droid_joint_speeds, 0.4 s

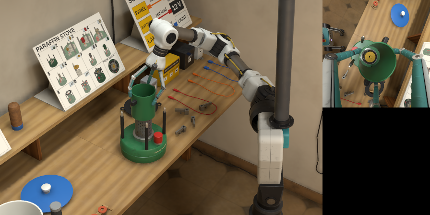R joints 110 60 -74 98 -79 93 -110, 571 -219 293, 29 25 -92, 85 -51 13, 102, tips 0 -57 199, 48 29 199, -51 29 199. Torso joints 260. Base. Camera 250 1509 1534, 11 -80 -59, -99 -15 2

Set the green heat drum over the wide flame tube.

[-0.23, 0.12, -0.08, 0.19, -0.13, -0.27, 0.00, 0.50, 0.000, 0.000, 0.000, 0.000, 0.000, 0.000, 0.000, 0.000, 0.000, 0.002, 0.000, 0.000, 0.000]
